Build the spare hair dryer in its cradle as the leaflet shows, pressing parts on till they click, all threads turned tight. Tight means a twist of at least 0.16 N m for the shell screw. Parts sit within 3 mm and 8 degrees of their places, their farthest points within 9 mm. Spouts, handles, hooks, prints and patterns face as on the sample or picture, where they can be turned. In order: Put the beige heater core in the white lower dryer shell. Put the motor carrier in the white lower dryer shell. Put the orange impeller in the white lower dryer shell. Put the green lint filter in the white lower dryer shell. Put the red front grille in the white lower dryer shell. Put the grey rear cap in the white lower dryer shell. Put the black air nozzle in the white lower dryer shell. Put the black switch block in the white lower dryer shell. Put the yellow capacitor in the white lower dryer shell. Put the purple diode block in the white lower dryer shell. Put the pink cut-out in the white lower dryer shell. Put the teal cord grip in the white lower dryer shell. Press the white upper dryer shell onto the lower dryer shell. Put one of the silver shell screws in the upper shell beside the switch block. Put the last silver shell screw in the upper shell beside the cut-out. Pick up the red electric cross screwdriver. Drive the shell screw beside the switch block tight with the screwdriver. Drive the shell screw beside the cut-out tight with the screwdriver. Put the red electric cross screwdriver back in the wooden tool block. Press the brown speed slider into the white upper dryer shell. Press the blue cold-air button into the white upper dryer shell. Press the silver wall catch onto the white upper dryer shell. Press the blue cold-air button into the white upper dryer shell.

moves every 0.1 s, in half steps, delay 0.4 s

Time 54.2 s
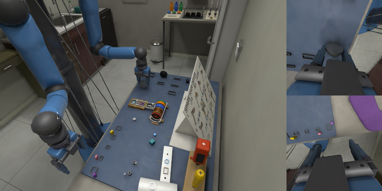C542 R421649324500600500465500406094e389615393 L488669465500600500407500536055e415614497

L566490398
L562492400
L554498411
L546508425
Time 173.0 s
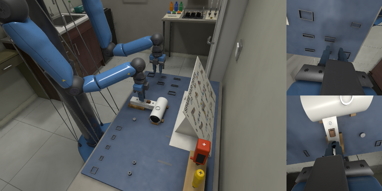C542 R486663420500600500462501407012e410613397 L513656476500600500407500537030e436615490

hold
hold
hold
hold
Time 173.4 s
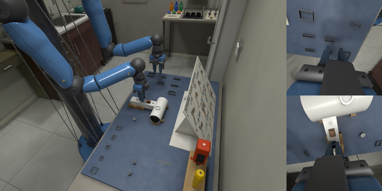C542 R486663420500600501462501407012e410613397 L513656476500600500407500537030e436615490

R500502500
R500506500498500500500
R500508500
R500508500
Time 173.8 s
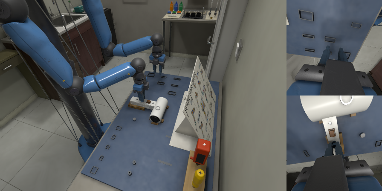C542 R486663420500600501462501407012e410613397 L513656476500600500407500537030e436615490

R500508500
R500506500
hold
R500506500
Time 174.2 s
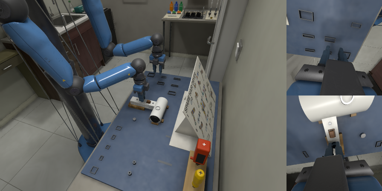C542 R486665420500600500462500407012e410613397 L513656476500600500407500537030e436615490

hold
hold
R500512500
R500518500
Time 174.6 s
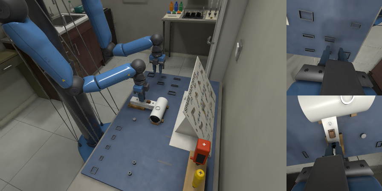C542 R486665420500600500462500407012e410613397 L513656476500600500407500537030e436615490

R500522500
R500528498
hold
R500526500
